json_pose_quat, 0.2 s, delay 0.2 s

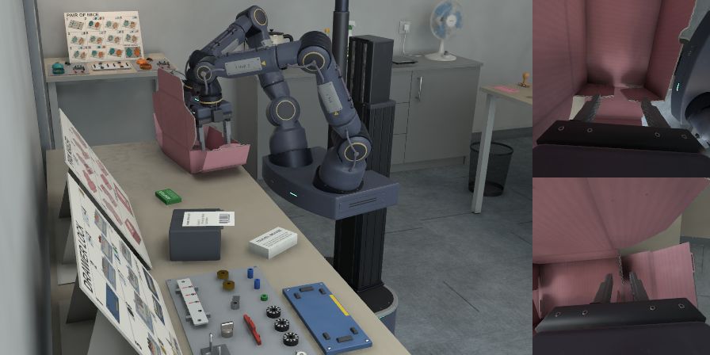R 468 -198 86, 41 -1 -91, -1 -100 0, 30. L 446 29 89, -8 0 -100, -100 -1 8, 74. Base. Camera 1227 1650 659, -48 -80 -35, -86 51 1
{"right": {"position": [0.468, -0.198, 0.086], "rotation": [0.002, 0.978, -0.005, 0.210], "gripper": 0.030}, "left": {"position": [0.446, 0.029, 0.089], "rotation": [0.029, 0.709, -0.704, -0.028], "gripper": 0.074}, "base": [0.000, 0.000, 0.000]}

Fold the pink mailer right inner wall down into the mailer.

{"right": {"position": [0.449, -0.231, 0.144], "rotation": [-0.054, 0.973, -0.022, 0.225]}, "left": {"position": [0.450, 0.020, 0.080], "rotation": [0.019, 0.709, -0.704, -0.020], "gripper": 0.068}}
